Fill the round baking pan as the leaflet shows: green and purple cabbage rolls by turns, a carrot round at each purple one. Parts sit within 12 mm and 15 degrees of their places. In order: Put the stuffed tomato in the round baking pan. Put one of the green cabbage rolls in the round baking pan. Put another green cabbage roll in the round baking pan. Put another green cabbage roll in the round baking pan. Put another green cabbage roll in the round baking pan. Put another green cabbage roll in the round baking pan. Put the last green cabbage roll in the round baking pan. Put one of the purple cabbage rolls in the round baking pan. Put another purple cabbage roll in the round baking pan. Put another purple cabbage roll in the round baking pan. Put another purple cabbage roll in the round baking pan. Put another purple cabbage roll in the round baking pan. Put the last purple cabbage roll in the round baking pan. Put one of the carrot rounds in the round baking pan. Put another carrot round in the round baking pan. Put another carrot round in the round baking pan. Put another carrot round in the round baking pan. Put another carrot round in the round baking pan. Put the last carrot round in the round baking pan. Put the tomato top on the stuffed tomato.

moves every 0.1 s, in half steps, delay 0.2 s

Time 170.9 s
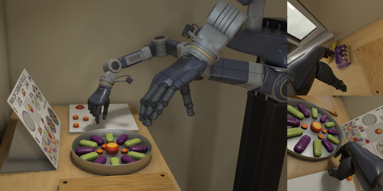C518 R456651607500600500452500412023t515521624i515574625m506543574r490540566l478539559e525582679 L515573430500600500591500542096t515512623i521394624m504394625r487393622l472396602e540560503

R448506579501532503500e500504500
R459506564501524503500e495508496
R469504549502518501500e497506497
R480502533502512501500e491504495
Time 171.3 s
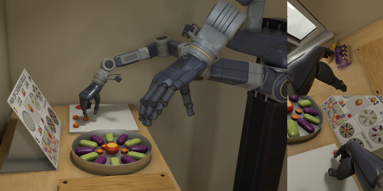C518 R441654628500600500429500430023t515521624i515574625m506543574r490540566l479539560e527583679 L515572430500600500591500542096t515512623i521394624m504394625r487393622l472396602e540559503

R489500520502508501500e493502496
R496498507e497500497
Re498498499
R503498499
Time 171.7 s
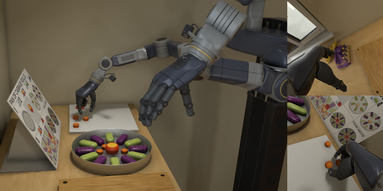C518 R438654633500600500424500435023t515521624i515574625m506543574r490540566l479539560e526583679 L515572430500600500591500542096t515512623i521394624m504394625r487393622l472396602e540559503

hold
R503498499
R504506499
R504514499
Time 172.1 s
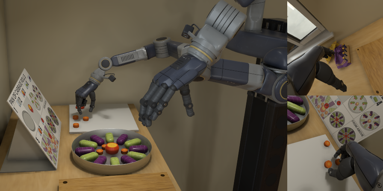C518 R438654633500600501424500435023t515521624i515574625m506543574r490540566l479539560e526583679 L515573430500600500591500542096t515512623i521394624m504394625r487393622l472396602e540560502

R503524499
R503530499
R503524499
R503514499
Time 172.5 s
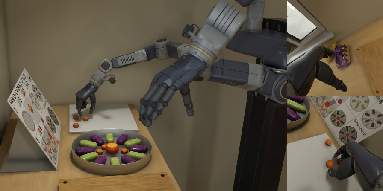C518 R438659633500600500424500435023t515521624i515574625m506543574r490540566l479539560e526587679 L515573430500600500591500542096t515512623i521394624m504394625r487393622l472396602e540560503

hold
R503500499
hold
hold
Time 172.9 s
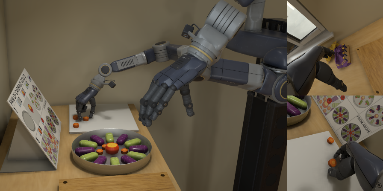C518 R438662633500600501424500435023t515521624i515574625m506543574r490540566l479539560e526588678 L515573430500600500591500542096t515512623i521394624m504394625r487393622l472396602e540560503

Rt500503500i500497500
Rt500504500i500496500
Rt500504500i500496500
Rt500504500i500496500
Rt500503500i500496500
Rt500503500i500496500
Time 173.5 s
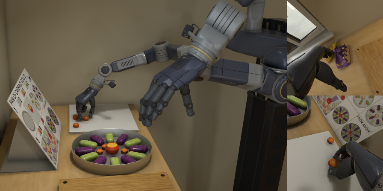C518 R438662633500600501424500435016t515525624i515570625m506543574r490540566l479539560e526588678 L515573430500600500591500542096t515512623i521394624m504394625r487393622l472396602e540560503

Rt500503500i500496500
Rt500503500i500496500
Rt500504500i500495500
Rt500503499i500497499r500500499
Rt501507498i501493498m500500498r500500497l500501498
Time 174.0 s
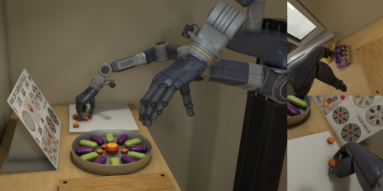C518 R438662633500600501424500435011t515528625i515565626m506543574r490540566l479539560e526588678 L515573430500600500591500542096t515512623i521394624m504394625r487393622l472396602e540560503

Rt501510497i502489497m500500497l501500497
R503496499i501490497m500500497r500500497l501500497
R503488499t500511497i501489497m500500497r500500497l501500498
R503476499m500500497r500500497l500500498e500486500
R505456497m500500497r500500497l500500498e503468505
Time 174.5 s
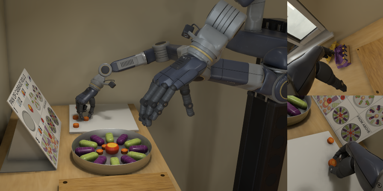C518 R438661633500600501424500435010t515529624i516564625m506543571r490540563l479539557e526588678 L515573430500600500591500542096t515512623i521394624m504394625r487393622l472396602e540560503

R507440492t501511497m500500497r500500497l500500498e501458504
R515440474e504456506
R526446454m500500497r500501497l500501498e501454503
R540466431498500499500e495454496
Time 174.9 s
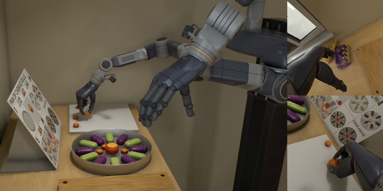C518 R439650630500600501424500435010t515529624i515564625m506544567r490540559l479539554e526579680 L515572430500600500591500542096t515512623i521394624m504394625r487393622l472396602e540560503

R547478412m500500497l500501498
R556494398
R560496392m500501498r499501499l500501499e465442467
R561498388
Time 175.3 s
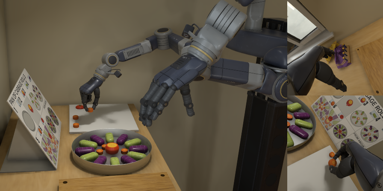C518 R447645615500600500424500435010t515529624i515564625m506544564r490541557l478541552e525568678 L515573430500600500591500542096t515512623i521394624m504394625r487393622l472396602e540560503

R563498388e455474457
R563500388r500502499e455504459
R561498390
R561498390
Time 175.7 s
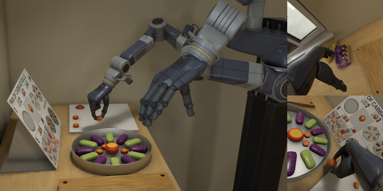C518 R461645590500600500424500434010t515529624i515564625m506545563r490541556l478541551e515561669 L515573430500600500591500542096t515512623i521394624m504394625r487393622l472396602e540560503

R561498390e440530433
R559502395e442528423
R554506404e448528423
R543520422
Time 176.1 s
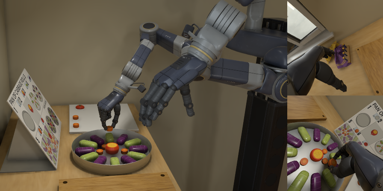C518 R476645563500600500424500435010t515529624i515564625m506545563r490543556l478541551e503567655 L515573430500600500591500542096t515512623i521394624m504394625r487393622l472396602e540560503

R532534443
R520550467
R511560485e491546478
R506556496
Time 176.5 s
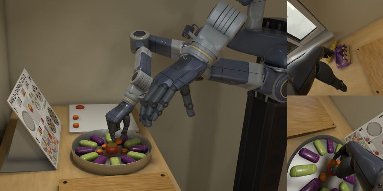C518 R483653550500600500424500435010t515529624i515564625m506545563r490543556l478541551e496576642 L515573430500600500591500542096t515512623i521394624m504394625r487393622l472396602e540560503

R503542499
R502528501
R501516503
R501506503
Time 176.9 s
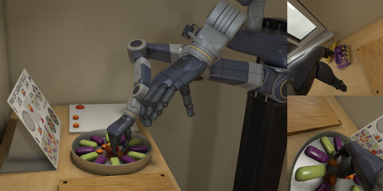C518 R484662549500600500424500435010t515529624i515564625m506545563r490543556l478541551e496584640 L515573430500600500591500542096t515512623i521394624m504394625r487393622l472396602e540560503

hold
hold
hold
hold
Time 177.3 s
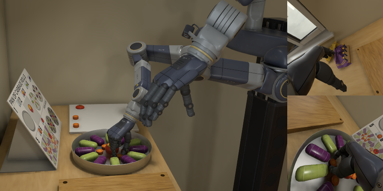C518 R484664549500600500424500435010t515529624i515564625m506545563r490543556l478541551e496585641 L515573430500600500591500542096t515512623i521394624m504394625r487393622l472396602e540560503

hold
R501500503
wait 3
R502498501t501505499i501494499
Rt500499500i500499500
R502496501t500498500i500501500
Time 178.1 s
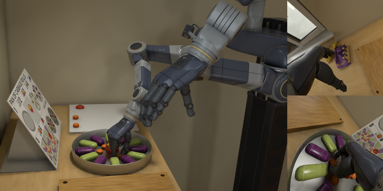C518 R483664549500600500424500435010t515529624i515565625m506545563r490543556l478541551e496585641 L515573430500600500591500542096t515512623i521394624m504394625r487393622l472396602e540560503

R502494501t500497500i500503500
R502488501t500497500i500504500
R502478501t500494500i500507500m500499503r500499502l500499502
R499458502m500499506r500497503l500499504e497462501
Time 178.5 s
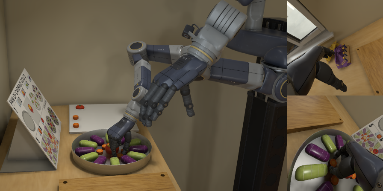C518 R483663549500600500424500435014t515526624i515567626m506545563r490543556l478541551e496584641 L515573430500600500591500542096t515512623i521394624m504394625r487393622l472396602e540560503

R496442507500502500500m500500507r500498506l500499503
R487440519500508500500m500500506r500499504l501499505
R473450535500514500500m500500505
R456468555500522500500m500500504r500500502l501499504e518472540
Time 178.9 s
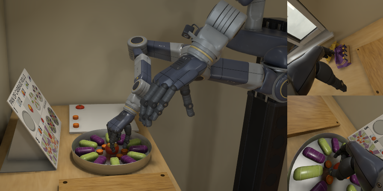C518 R482652551500600500422500437023t515521624i515573626m506544570r490541561l478540555e497575644 L515573430500600500591500542096t515512623i521394624m504394625r487393622l472396602e540560503

R445486570500528500500r500500502l500500502e521480543
R434498583500536500500r500500502e524492546
R424504593500544500500r500500502l500500501e524502542
R423508596500550500500r500500502e519510530
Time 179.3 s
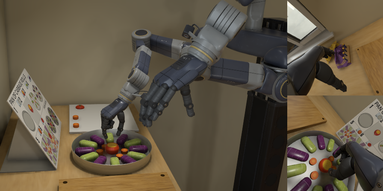C518 R471647564500600500413500452023t515521624i515573626m506544574r490541563l478539559e501571653 L516572430500600500591500542096t515512623i521394624m504394625r487393622l472396602e540560503

R423512596500556500500r500500502e513510519
R423514596500556500500e508512513
R421514596502552501500e504516508
R424516593502544501500e501516503
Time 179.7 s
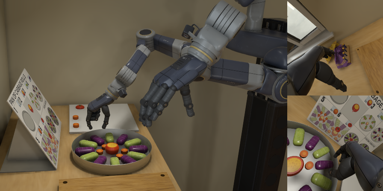C518 R453650585500600499401500490023t515521624i515573626m506544574r490540566l478539560e505573660 L515573430500600500591500542096t515512623i521394624m504394625r487393622l472396602e540560503

R430512588500538500500e501512503
R441508575499530502500e501512503
R455506557501524503500e496510494
R473504537502516501500
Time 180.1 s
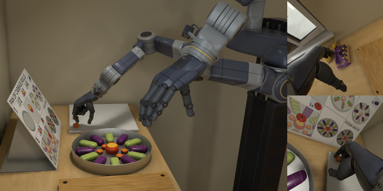C518 R436653605501600499403501523023t515521624i515573626m506544574r490540566l478539560e506576661 L515573430500600500591500542096t515512623i521394624m504394625r487393622l472396602e540559503

R485500520502508501500
R493498508502504501500
R499498502
hold
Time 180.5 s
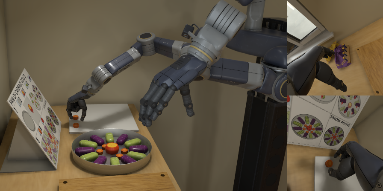C518 R430654612500600500405500533023t515521624i515573626m506544574r490540566l478539560e506577660 L515573430500600500591500542096t515512623i521394624m504394625r487393622l472396602e540560503

R502498501499500502500
hold
hold
hold
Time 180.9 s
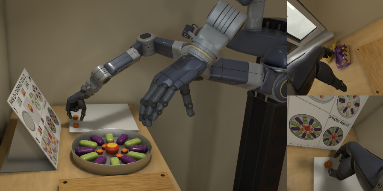C518 R430654613500600500406500533023t515521624i515573626m506544574r490540566l478539560e506577660 L515573430500600500591500542096t515512623i521394624m504394625r487393622l472396602e540560503

hold
R505498497
hold
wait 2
R500506500
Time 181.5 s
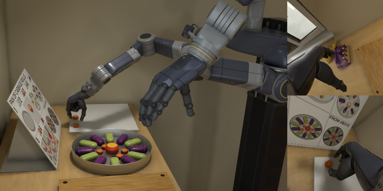C518 R430654612500600500406500533023t515521624i515573626m506544574r490540566l478539560e506577660 L515573430500600500591500542096t515512623i521394624m504394625r487393622l472396602e540560503

R500516500
R500526500
R502530501
R503524499
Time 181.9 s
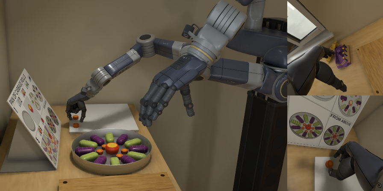C518 R430659612500600500406500533023t515521624i515573626m506544574r490540566l478539560e505579660 L515573430500600500591500542096t515512623i521394624m504394625r487393622l472396602e540560503

R503514499
R502506501
hold
hold
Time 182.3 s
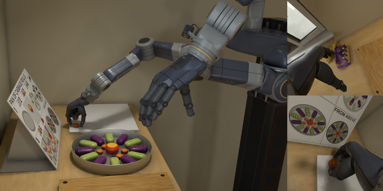C518 R430662612500600500406500533023t515521624i515573626m506544574r490540566l478539560e505582659 L515573430500600500591500542096t515512623i521394624m504394625r487393622l472396602e540560503

hold
Rt501504501i500495500
hold
Rt500504500i500494500
Rt500506500i500494500
Rt500506500i500494500
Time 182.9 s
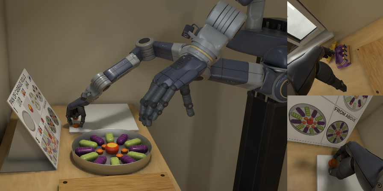C518 R430662612500600500406500533018t515524625i515569626m506544574r490540566l478539560e505582659 L515573430500600500591500542096t515512623i521394624m504394625r487393622l472396602e540560503

Rt500505500i500494500
Rt500502499i500497499
Rt500506498i501493498m500500499r500500499l501500499
Rt501511497i502489497m500500497r500500497l501500497
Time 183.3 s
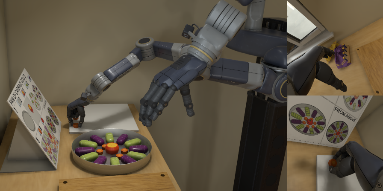C518 R430662612500600500406500533012t515528625i515565626m506544574r490540566l478539560e505582659 L515573430500600500591500542096t515512623i521394624m504394625r487393622l472396602e540560503

Rt501513497i502489497
R503492499i502488497m500500497r500500497l501500497e496494494
R503484499m500500497r500500497l501500497e497486497
R503468497m500500497e498480499
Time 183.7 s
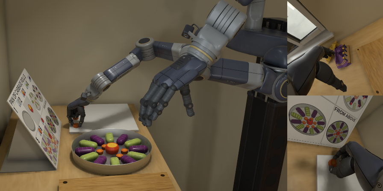C518 R430662612500600500406500533011t515528624i516564626m507544571r490540563l479539557e505581659 L515573430500600500591500542096t515512623i521394624m504394625r487393622l472396602e540559503

R506448496i501488496m500500497r500500497l500500498e499474502
R511436487m500500497r500500497l500500498e500468500
R520440471e497466495
R534454450m500500497r500501498l500501498e492476487
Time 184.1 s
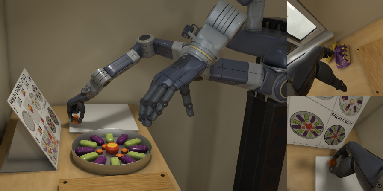C518 R430653612499600500406499533011t515528625i516563626m507544568r490540560l479539554e506575660 L515573430500600500591500542096t515512623i521394624m504394625r487393622l472396602e540560503

R545474431e482488473
R554488415e474496459
R562496403m500501498r499501499l500501499e468498445
R567500396e465506435
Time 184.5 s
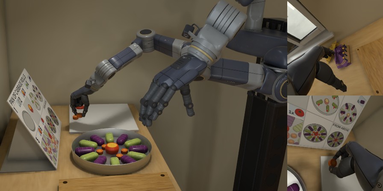C518 R438645599499600500406499533011t515528625i515563625m507544564r490541557l479540552e502571655 L515572430500600500591500542096t515512623i521394624m504394625r487393622l472396602e540559503

R568498394501500498500e464510425
R570500393r500501499l500501499e466510414
R570500393e471512412
R566500400e477510406
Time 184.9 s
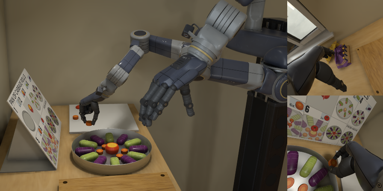C518 R453645576500600500406500533011t515528625i515563625m507545563r490542557l478541551e495573639 L515573430500600500591500542096t515512623i521394624m504394625r487393622l472396602e540560503

R559504408e484512410
R549512424
R539528441
R525542462
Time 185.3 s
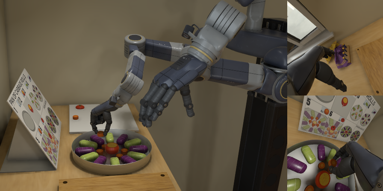C518 R467646555500600500406500533011t515528625i515563625m507545563r490542556l478542550e491576620 L515573430500600500591500542096t515512623i521394624m504394625r487393622l472396602e540560503

R515556482e501532471
R507558492e503530480
R503550499e503530491
R502536501e503522492
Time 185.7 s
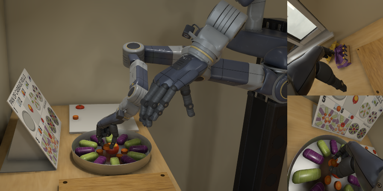C518 R472657547500600501406500533011t515528625i515563625m507545563r490542556l478542550e492583612 L516573430500600500591500542096t515512623i521394624m504394625r487393622l472396602e540560503

R501522503
R502510501
hold
hold
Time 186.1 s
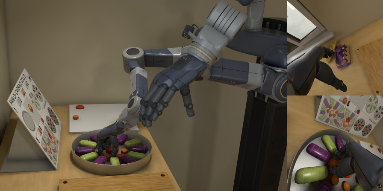C518 R472664547500600500406500533011t515528625i515563625m507545563r490542556l478542550e492586612 L515573430500600500591500542096t515512623i521394624m504394625r487393622l472396602e540560503

hold
hold
R501500503
R501500504
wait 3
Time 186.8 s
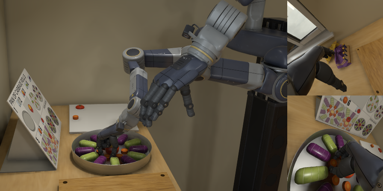C518 R471664547500600500406500533011t515528625i515563625m507545563r490542556l478542550e492586612 L516573430500600500591500542096t515512623i521394624m504394625r487393622l472396602e540560503

R502498501t500506499i501494499
Rt499500500i500499500
R502496501t500498500i500501500
R501494503t500497500i500503500
R501486503t500497500i500504500
R502476501t500493500i500508500m500500502r500499502l500499501
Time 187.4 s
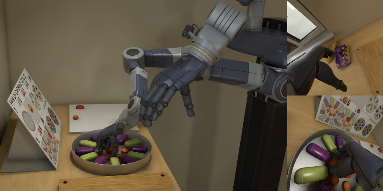C518 R471664547500600500406500533015t515526625i515565626m507545563r490542556l478542550e492586612 L515573430500600500591500542096t515512623i521394624m504394625r487393622l472396602e540560503

R501458503t500495500m500499507r500497503l501498505
R497442509m500498507r500499506l500499504e497466516
R488442528m500499507r500499504l501498504e497462533
R478450545m499500505r500500503l500499504e498466548
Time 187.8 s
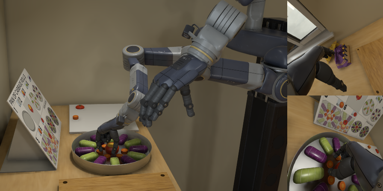C518 R471653549500600500406500533023t515520625i515573626m507543569r490540560l478540555e491581614 L516573430500600500591500542096t515512623i521394624m504394625r487393622l472396602e540560503

R466468569r500500502l501499504e505476567
R458486587m500500502r500500502e510482582
R451498602r500500502e518488591
R446502609m500500501r500500502l500500501e526490598
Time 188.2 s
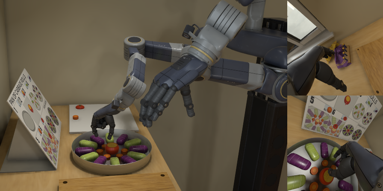C518 R462648565500600500406500533024t515520625i515573626m506543573r490540563l479539559e492575629 L516573430500600500591500542096t515512623i521394624m504394625r487393622l472396602e540560503

R445506612r500500502e531492589
R445508612e534494579
R445512612e537500572
R445512612e539500566
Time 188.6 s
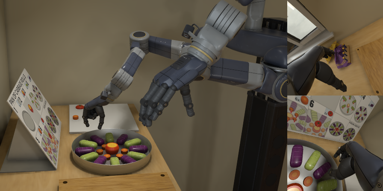C518 R451649587500600500406500533024t515520625i515573626m506543574r490540565l479539559e499573650 L515573430500600500591500542096t515512623i521394624m504394625r487393622l472396602e540560503

R446512610e538502557
R446510610e535504548
R446510609e530506537
R448508605e524512529
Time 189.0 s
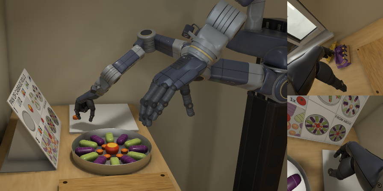C518 R438652612500600500406500533024t515520625i515573626m506543574r490540566l479539559e508573663 L515573430500600500591500542096t515512623i521394624m504394625r487393622l472396602e540560503

R457506591e518512521
R465504573e513506513
R477502549
R488500528
